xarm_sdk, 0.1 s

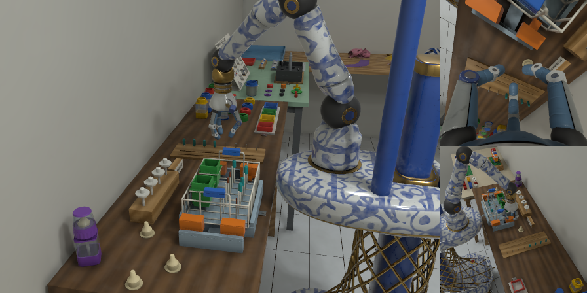R 431 -77 155, 0 1 -100, 100 5 0, 36, tips 0 -26 146, 22 13 146, -23 13 147. Base. Camera 121 1182 686, 23 -88 -41, -97 -24 -1
arm.set_servo_cartesian([430.9, -76.5, 155.0, -180.0, -0.4, 92.7])
arm.set_gripper_position(215)
arm.move_thumb(0.0, -25.9, 146.5)
arm.move_index(22.5, 12.9, 146.5)
arm.move_middle(-22.5, 12.9, 147.0)
base.move(0.0, 0.0, 0.0)

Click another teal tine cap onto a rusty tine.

arm.set_servo_cartesian([456.1, -133.8, 137.7, -180.4, 0.0, 92.7])
arm.move_thumb(0.0, -26.0, 146.5)
arm.move_index(22.9, 13.0, 146.5)
arm.move_middle(-22.6, 12.9, 146.9)
base.move(0.0, -0.1, 0.0)
